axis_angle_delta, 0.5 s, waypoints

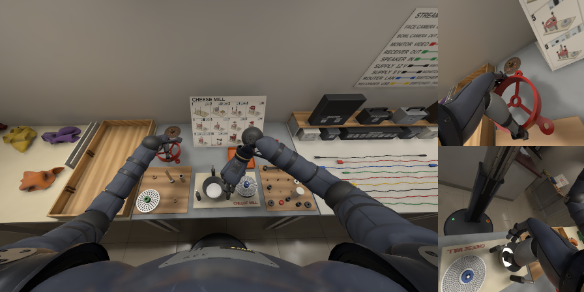R 355 -61 1029, 1 0 -100, -80 60 -1, 28, tips 15 25 124, 24 68 125, 6 68 125, -10 40 66, -22 39 60. L 582 275 951, 1 0 -100, -97 -23 -1, 96, tips 16 23 118, 21 -116 119, 4 -113 123, -13 -109 120, -28 -104 102. Base. Head 0 54. Camera 123 2 1625, 58 0 -81, 0 -100 0

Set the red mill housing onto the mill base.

right position: 2.6 -10.9 -2.2; rotation: 0.01 0.02 -1.00 12.7; gripper: 2.8; thumb: 0.0 0.0 0.0; index: 0.0 -0.1 0.0; middle: 0.0 -0.1 0.0; ring: 0.0 0.0 0.0; little: 0.0 0.0 0.0
left position: -4.0 -5.3 3.3; rotation: 0.01 0.01 -1.00 21.2; thumb: -0.4 -1.0 0.3; index: 0.0 1.4 0.5; middle: 0.0 1.2 0.2; ring: 0.0 0.2 0.1; little: 0.0 0.0 0.0
base: 0.0 0.0 0.0
